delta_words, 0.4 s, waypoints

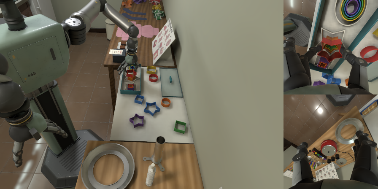R -310 540 288, 0 100 0, 62 0 79, 126, tips 0 -75 145, 23 74 147, 0 74 147, -23 74 147. L -46 814 1078, -4 100 -2, 95 5 30, 46, tips 0 33 145, 23 -93 136, 0 -30 146, -23 -94 136. Base. Camera 896, 3 70 71, 100 -5 0

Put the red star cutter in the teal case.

R right 0 tipaway 0 L right 1 down 21 tipaway 0 close 14t500497499i500500500m500504499r500500500 B500500500
